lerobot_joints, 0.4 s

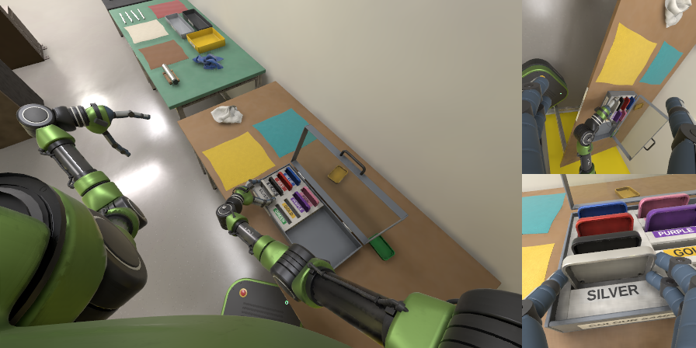R joints -56 25 40 -81 -58 -146, 538 83 901, 58 -68 -44, -76 -65 1, 92, tips 0 -56 146, 12 57 147, -12 50 148. L joints 55 34 85 75 -102 130, 525 553 1182, 31 -45 -84, 78 -39 49, 126, tips 0 75 145, 12 -74 147, -12 -74 147. Torso joints 758. Base. Camera 101 17 1749, 52 10 -85, 19 -98 0
{"right_j1.pos": -56.2, "right_j2.pos": 25.4, "right_j3.pos": 40.2, "right_j4.pos": -80.7, "right_j5.pos": -57.7, "right_j6.pos": -145.9, "right_grip.pos": 73, "right_thumb_x.pos": 0.0, "right_thumb_y.pos": -55.5, "right_thumb_z.pos": 146.0, "right_index_x.pos": 11.5, "right_index_y.pos": 57.4, "right_index_z.pos": 146.8, "right_middle_x.pos": -11.5, "right_middle_y.pos": 49.9, "right_middle_z.pos": 147.5, "left_j1.pos": 55.1, "left_j2.pos": 33.5, "left_j3.pos": 84.8, "left_j4.pos": 75.0, "left_j5.pos": -102.3, "left_j6.pos": 130.1, "left_grip.pos": 100, "left_thumb_x.pos": 0.0, "left_thumb_y.pos": 75.2, "left_thumb_z.pos": 145.4, "left_index_x.pos": 11.5, "left_index_y.pos": -74.1, "left_index_z.pos": 146.5, "left_middle_x.pos": -11.5, "left_middle_y.pos": -74.1, "left_middle_z.pos": 146.5, "t1.pos": 757.7, "forward.pos": 0.0, "left.pos": 0.0, "turn_left.pos": 0.0}

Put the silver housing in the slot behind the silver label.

{"right_j1.pos": -56.2, "right_j2.pos": 25.5, "right_j3.pos": 40.2, "right_j4.pos": -80.7, "right_j5.pos": -57.7, "right_j6.pos": -145.9, "right_grip.pos": 80, "right_thumb_x.pos": 0.0, "right_thumb_y.pos": -60.7, "right_thumb_z.pos": 146.0, "right_index_x.pos": 11.5, "right_index_y.pos": 62.8, "right_index_z.pos": 146.7, "right_middle_x.pos": -11.5, "right_middle_y.pos": 55.5, "right_middle_z.pos": 147.6, "left_j1.pos": 55.1, "left_j2.pos": 33.5, "left_j3.pos": 84.8, "left_j4.pos": 75.0, "left_j5.pos": -102.3, "left_j6.pos": 130.1, "left_grip.pos": 100, "left_thumb_x.pos": 0.0, "left_thumb_y.pos": 75.2, "left_thumb_z.pos": 145.4, "left_index_x.pos": 11.5, "left_index_y.pos": -74.1, "left_index_z.pos": 146.5, "left_middle_x.pos": -11.5, "left_middle_y.pos": -74.1, "left_middle_z.pos": 146.5, "t1.pos": 757.7, "forward.pos": 0.0, "left.pos": -0.1, "turn_left.pos": 0.0}
